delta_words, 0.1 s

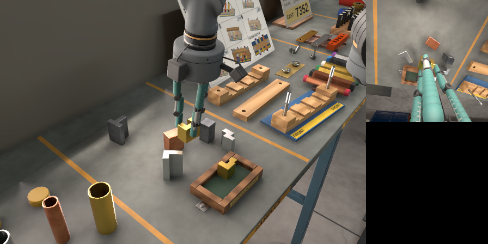R 17 455 616, -8 100 3, -30 -5 95, 36. Base. Camera 567, 0 59 81, 100 0 0

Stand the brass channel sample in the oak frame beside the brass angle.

R right 37 up 3 near 37 ccw 2 tipright 1 close 35 B500500500
